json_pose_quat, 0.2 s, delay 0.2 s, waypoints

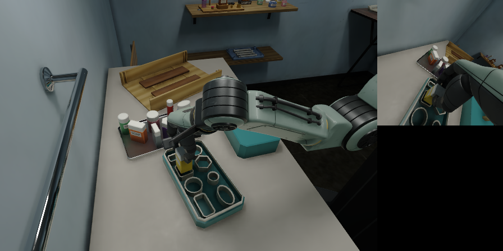R 685 -56 104, -1 0 -100, 28 -96 0, 28, tips 20 31 148, 31 78 150, 8 78 149, -13 51 68. Base. Camera 739 336 553, -13 -73 -67, -99 17 0
{"arm": {"position": [0.685, -0.056, 0.104], "rotation": [0.001, 0.990, 0.142, -0.003], "gripper": 0.028, "thumb": [0.020, 0.031, 0.148], "index": [0.031, 0.078, 0.150], "middle": [0.008, 0.078, 0.149], "ring": [-0.013, 0.051, 0.068]}, "base": [0.000, 0.000, 0.000]}

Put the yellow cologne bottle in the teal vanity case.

{"arm": {"position": [0.685, -0.056, 0.084], "rotation": [-0.001, 0.990, 0.141, -0.002], "gripper": 0.014, "thumb": [0.022, 0.056, 0.141], "index": [0.029, 0.065, 0.146], "middle": [0.007, 0.066, 0.144], "ring": [-0.013, 0.050, 0.069]}}
